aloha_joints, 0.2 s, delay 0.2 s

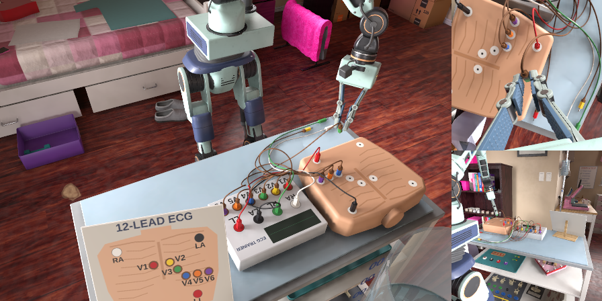R joints -4 41 19 93 -35 49 98, 581 108 208, 14 -19 -97, -83 -56 -1, 13. Torso joints 421. Base. Camera 1157 -542 860, -65 31 -69, 43 90 0
[-0.067, 0.716, 0.336, 1.626, -0.617, 0.847, 1.713, 0.09, 0.421, 0.000, 0.000, 0.000]

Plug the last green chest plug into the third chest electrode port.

[-0.276, 0.800, 0.166, 1.561, -0.904, 0.816, 1.878, 0.00, 0.422, 0.000, 0.000, 0.000]
